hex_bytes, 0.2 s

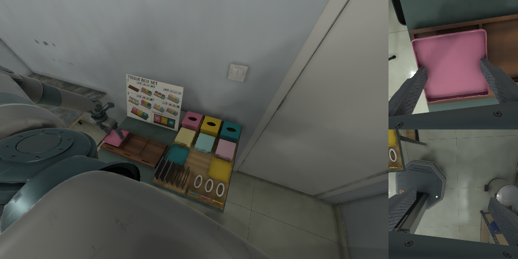R 436 287 12, 0 100 0, 86 0 -52, 128. L -498 776 516, 1 100 0, 94 -1 -34, 94. Base. Camera 838, 0 81 59, 100 0 0

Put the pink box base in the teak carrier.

8008008008008008000007FE7F4805800800800390800800800
